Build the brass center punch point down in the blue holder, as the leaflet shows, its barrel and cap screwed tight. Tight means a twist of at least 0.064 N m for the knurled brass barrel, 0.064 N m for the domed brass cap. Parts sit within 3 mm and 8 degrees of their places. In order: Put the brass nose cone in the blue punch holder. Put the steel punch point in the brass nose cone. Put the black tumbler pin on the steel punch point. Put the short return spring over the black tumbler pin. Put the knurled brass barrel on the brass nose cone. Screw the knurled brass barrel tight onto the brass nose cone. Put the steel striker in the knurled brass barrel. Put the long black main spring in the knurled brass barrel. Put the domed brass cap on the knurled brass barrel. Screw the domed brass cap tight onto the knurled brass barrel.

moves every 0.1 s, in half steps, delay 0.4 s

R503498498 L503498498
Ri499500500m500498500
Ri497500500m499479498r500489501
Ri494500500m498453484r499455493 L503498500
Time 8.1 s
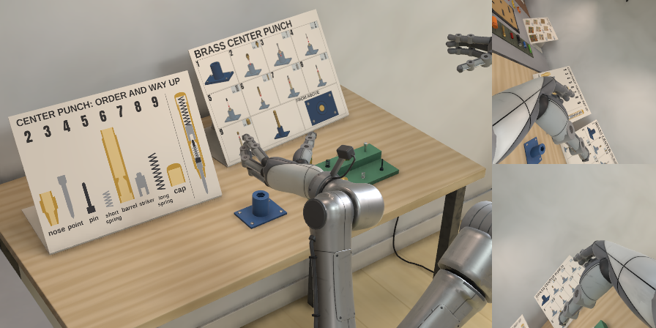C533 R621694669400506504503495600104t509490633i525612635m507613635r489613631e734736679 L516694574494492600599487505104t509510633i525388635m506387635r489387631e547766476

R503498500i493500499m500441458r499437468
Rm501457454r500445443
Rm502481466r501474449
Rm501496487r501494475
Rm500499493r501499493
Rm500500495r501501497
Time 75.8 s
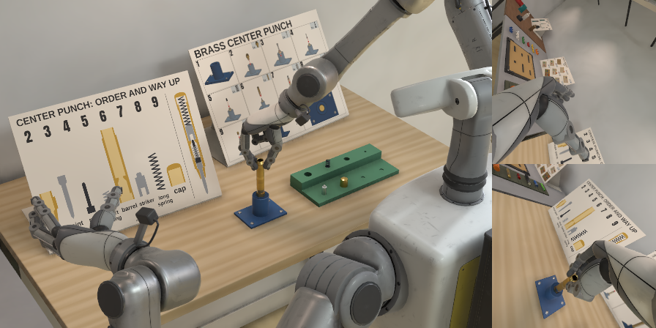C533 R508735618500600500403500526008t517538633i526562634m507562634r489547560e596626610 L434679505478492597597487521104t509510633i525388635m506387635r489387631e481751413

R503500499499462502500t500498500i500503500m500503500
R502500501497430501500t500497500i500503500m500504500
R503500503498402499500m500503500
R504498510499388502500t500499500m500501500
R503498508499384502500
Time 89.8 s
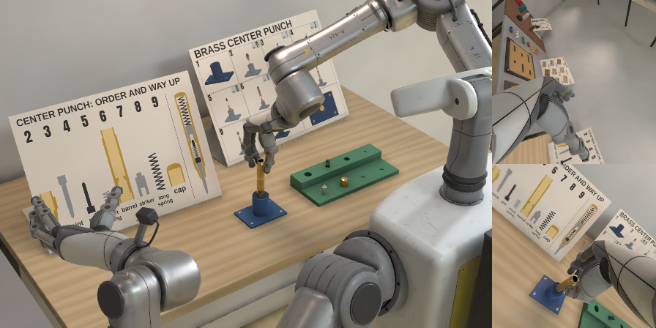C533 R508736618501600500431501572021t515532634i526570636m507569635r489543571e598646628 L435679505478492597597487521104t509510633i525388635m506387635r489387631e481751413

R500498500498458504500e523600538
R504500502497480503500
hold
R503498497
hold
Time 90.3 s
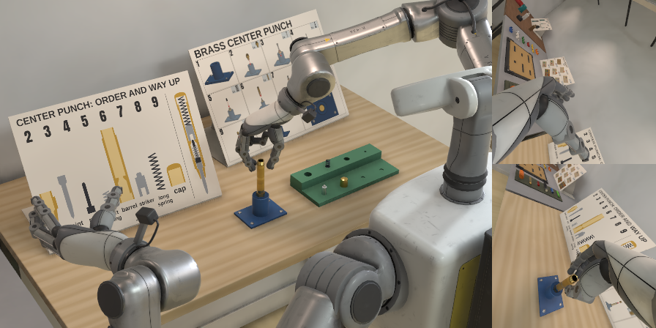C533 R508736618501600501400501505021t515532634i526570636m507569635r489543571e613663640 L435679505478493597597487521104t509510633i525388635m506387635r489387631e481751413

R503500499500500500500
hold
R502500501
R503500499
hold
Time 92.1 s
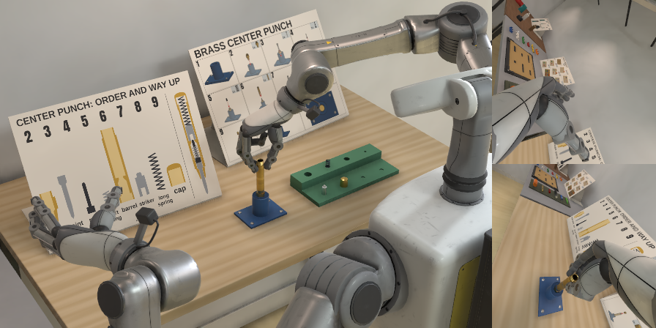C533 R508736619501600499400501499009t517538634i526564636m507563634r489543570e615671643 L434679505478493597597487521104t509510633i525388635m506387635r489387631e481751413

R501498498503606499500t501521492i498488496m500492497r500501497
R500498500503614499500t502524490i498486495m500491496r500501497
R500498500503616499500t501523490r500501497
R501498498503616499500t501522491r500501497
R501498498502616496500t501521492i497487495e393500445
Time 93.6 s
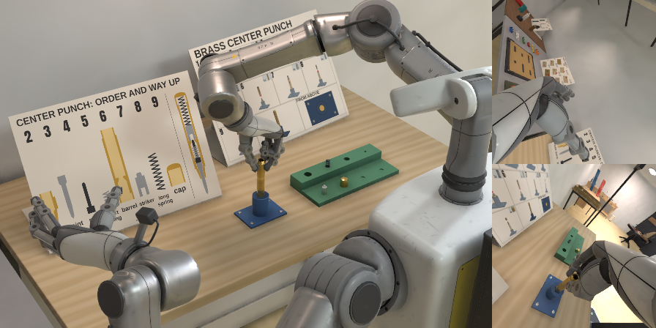C533 R507736618500600501590500543007t517540633i527563635m506563634r489547560e565657614 L434680505478493597597487521104t509510633i525388635m506387635r489387631e481751413

R504498502497616501500t499518494m500493497
R504498500499616502500t499517494i497489496
R504498500498616504500t499516494m500494497
R506498502497616503500t499515494i497490496
R506498502497616503500t499515495m500495498
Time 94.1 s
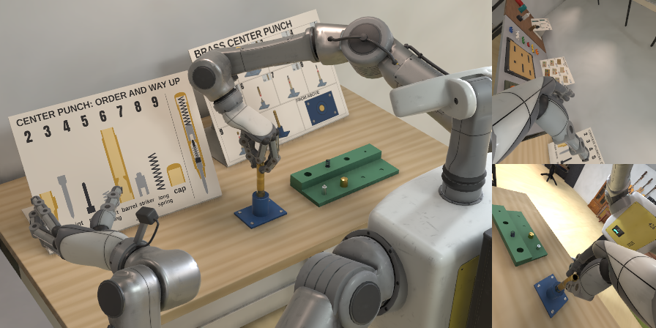C533 R507736619501600501583500444007t517539633i526563635m506562634r489547560e563668618 L434679505478493597597487521104t509510633i525388635m506387635r489387631e481751413

R504498500498618504500t498515495
R504498500498618504500t499517494
R504498500498618506500t499518494m500495498
R504498500498616506500t499518493
R504498500498616504500t498517494
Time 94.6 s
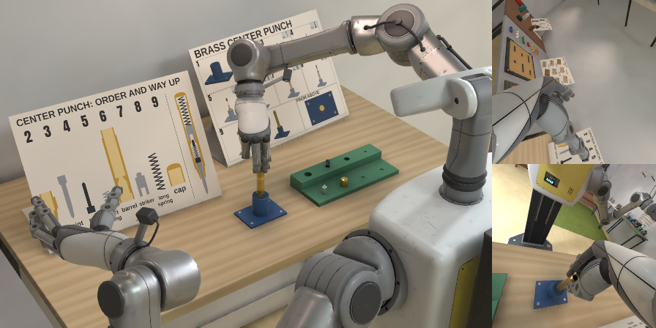C533 R507737619502600501494501400008t517538634i525562635m506562634r489547560e583667632 L435679505478492597597487521104t509510633i525388635m506387635r489387631e481751413

R503498497501616503500t498517494
R502498494501616503500t498517494
R503498497500598504500t498517494
R504496502501566503500t498517494
R504496502502540501500t498517494
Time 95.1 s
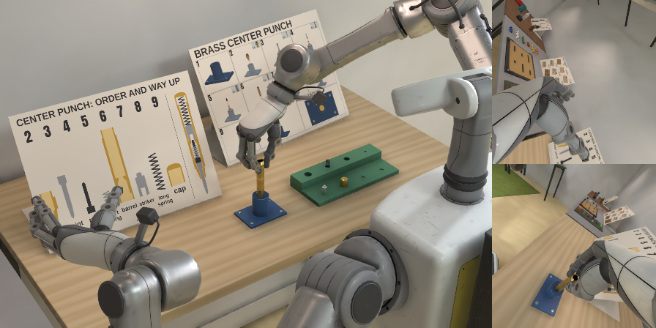C533 R508737619502600500411502455007t517539634i525563635m507562634r489547560e606653634 L435679505478492597597487521104t509510633i525388635m506387635r489387631e481751413

R502496501502532501500t498517494m500493497
R504498502502522501500t498517494
R504498502502512501500t498517494i499492497
Rt497517494m499491497
Rt497514495i499495498m499492497
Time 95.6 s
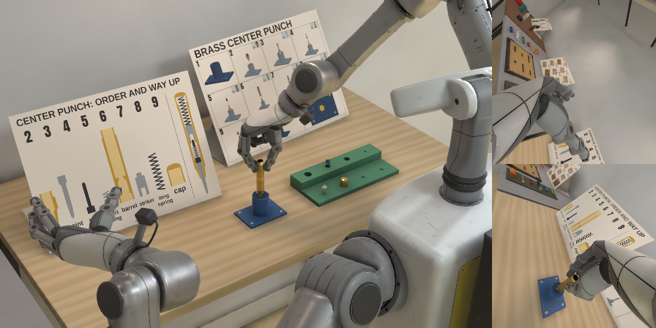C533 R508737618500600499402501519008t517538634i525561635m507564635r489547560e599630616 L434680505478492597597487521104t509510633i525388635m506387635r489387631e481751413

Rt496511496i499497499m499494497
Rt496511496
R503498499t496510496
R503496499t496511496
Rt496512496m500493498
Rt496514495i499495498m500492497
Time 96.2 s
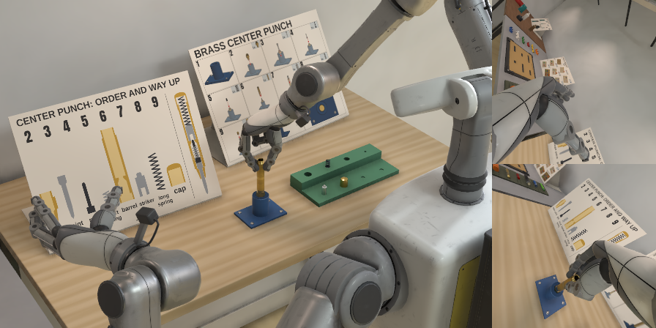C533 R508736618500600499404500527007t517539634i526560634m507564635r489547560e596626611 L435679505478493597597487521104t509510633i525388635m506387635r489387631e481751413

Rt496515495
Rt496514495
Rt497510497i499497499m500494498
Rt499503499i500499499m500498499
R503496499502498501500t500499500i500501500m500501500
hold
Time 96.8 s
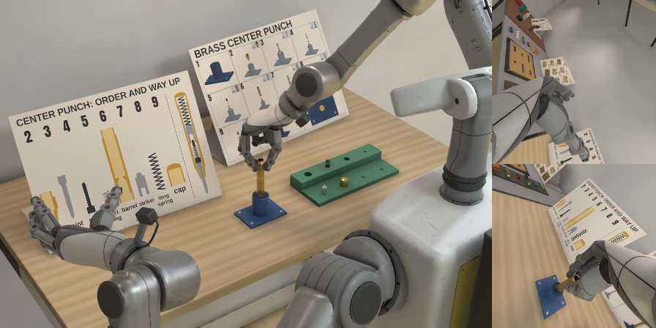C533 R508736618500600499404500527007t517539633i526560634m507564635r489547560e596626611 L434679505478493597597487521104t509510633i525388635m506387635r489387631e481751413

R504498500500494500500t500499500i500501500m500501500
R504500500500478500500i500501500m500501500e522532542
R503500499498458499500t500497500i500504500m500503500
R503500503498428499500t499496499
R503498503498404499500t500497500
R505498509499392502500t500499500
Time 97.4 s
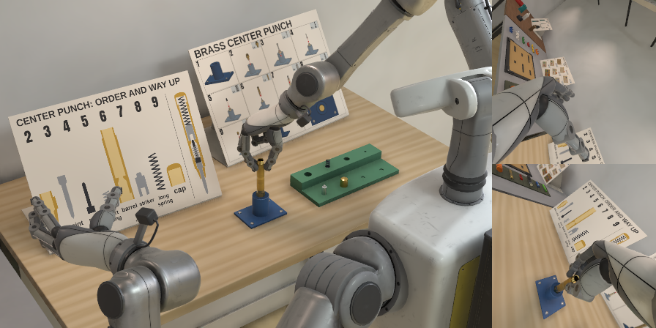C533 R508736618500600500403500523011t516536634i526562634m507566635r489547560e597627611 L434679504478492597597487521104t509510633i525388635m506387635r489387631e481751413

R502498505497390501500i500503501r500498504
R502498501497388501500t500500501r500497506
R499498497498388499500r500498505
R501498498498388499500i500501500r500499504
R501500498498388499500t500499500i500501500r500500504
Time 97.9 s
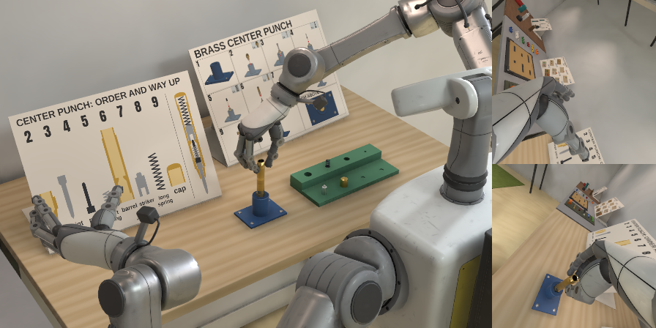C533 R508736619501600501413501450018t516533633i526566635m507569635r489547560e609653635 L435679505478493597597487521104t509510633i525388635m506387635r489387631e481751413

R501500498499388497500i500501500m500501500r500499504
R501498498501388498500r500500503e383516447
R500498496501388498500r500500502
R500498496501388498500
R502498496503388497500
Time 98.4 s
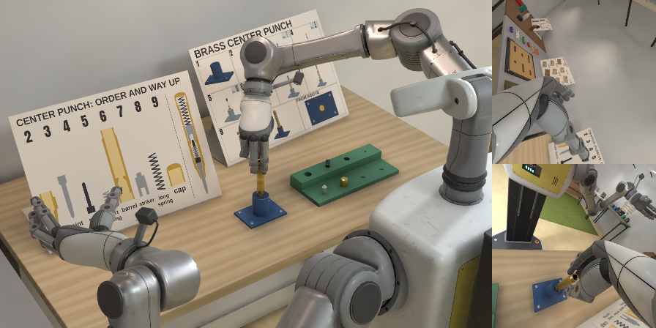C533 R508736619499600500495500400020t516532634i526569635m507569635r489544568e591672637 L434680505478493597597487521104t509510633i525388635m506387635r489387631e481751413

R502498496503388497500e436472436
R504498495503388497500e450450438
R504496495503388499500e467440445
R504496495503388499500e482432449
R503496497503388499500
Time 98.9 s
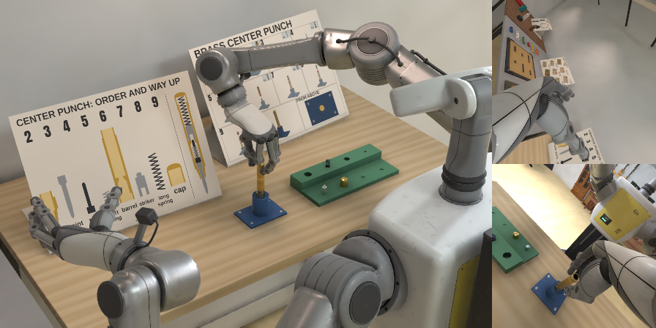C533 R507736619499600500582501442021t515532634i526569635m507570635r489544571e568674624 L434680505478493597597487521104t509510633i525388635m506387635r489387631e481751413

R505496498501388498500
R505496498501388498500e526442489
R505498498502390501500
R503496497502388501500
R503496497500388500500
